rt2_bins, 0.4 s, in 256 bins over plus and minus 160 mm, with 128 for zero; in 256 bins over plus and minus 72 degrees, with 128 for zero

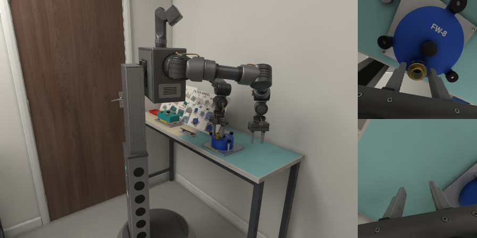R 569 -236 90, -1 -1 -100, -95 31 0, 47. L 389 -91 103, 0 0 -100, 54 -84 0, 45. Base. Camera -313 -1297 639, 33 89 -30, 94 -34 1

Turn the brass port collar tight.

0 128 128 128 128 128 128 145 128 127 129 128 128 50 194 128 128 128
